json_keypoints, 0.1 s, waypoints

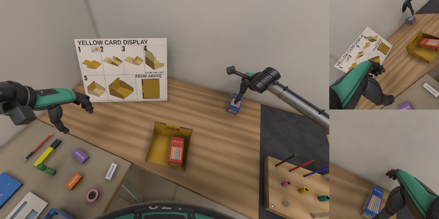R 580 -345 113, 20 0 -98, 86 -49 17, 96, tips 15 -23 117, 21 116 118, 4 117 119, -13 117 115, -28 114 95. L 352 266 211, -2 0 -100, -87 49 1, 72, tips 15 -3 124, 21 -90 125, 4 -91 125, -12 -92 122, -27 -88 109. Base. Head 0 49. Camera 94 0 576, 63 0 -78, 0 -100 0
{"right": {"points": [556.8, -344.8, 230.3, 530.7, -316.4, 102.7, 629.9, -373.1, 122.5], "thumb": [15.2, -22.6, 117.4], "index": [20.9, 116.4, 118.2], "middle": [4.0, 116.8, 119.3], "ring": [-12.7, 117.4, 115.2], "little": [-28.3, 114.1, 95.0]}, "left": {"points": [353.3, 267.1, 331.2, 311.5, 289.3, 211.7, 391.5, 243.7, 210.7], "thumb": [15.1, -3.4, 124.2], "index": [21.1, -89.6, 125.2], "middle": [3.6, -91.3, 125.1], "ring": [-12.1, -91.6, 121.7], "little": [-26.8, -88.4, 109.4]}, "base": [0.0, 0.0, 0.000], "head": [0.001, 0.852]}

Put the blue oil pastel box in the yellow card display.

{"right": {"points": [556.6, -344.7, 230.2, 530.7, -316.3, 102.6, 629.8, -373.2, 122.6], "thumb": [15.7, -22.8, 117.5], "index": [21.0, 116.8, 117.9], "middle": [4.7, 117.0, 119.4], "ring": [-12.8, 118.0, 114.5], "little": [-28.3, 114.7, 94.3]}, "left": {"points": [352.6, 270.0, 329.6, 311.7, 291.1, 210.4, 388.3, 248.3, 208.8], "thumb": [15.1, -4.9, 124.3], "index": [21.1, -88.2, 125.2], "middle": [3.6, -88.5, 125.2], "ring": [-12.6, -89.6, 121.7], "little": [-27.3, -91.3, 108.6]}, "base": [0.2, 0.0, 0.000], "head": [0.000, 0.841]}
